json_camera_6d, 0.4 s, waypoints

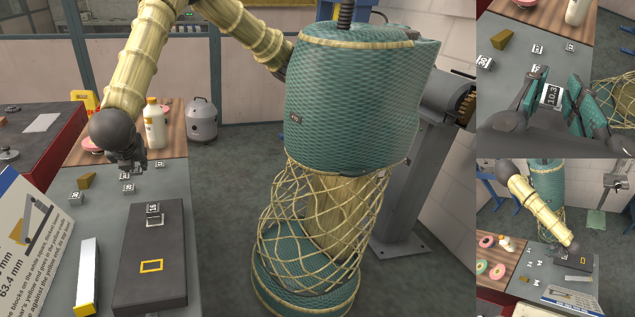R -285 7 791, -15 28 95, 98 -9 18, 33. Camera 598, 2 -85 -53
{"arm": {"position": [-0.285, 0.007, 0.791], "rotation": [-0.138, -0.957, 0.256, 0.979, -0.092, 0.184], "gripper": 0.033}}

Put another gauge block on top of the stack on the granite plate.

{"arm": {"position": [-0.236, 0.055, 0.729], "rotation": [-0.127, -0.957, 0.262, 0.981, -0.083, 0.173], "gripper": 0.000}}
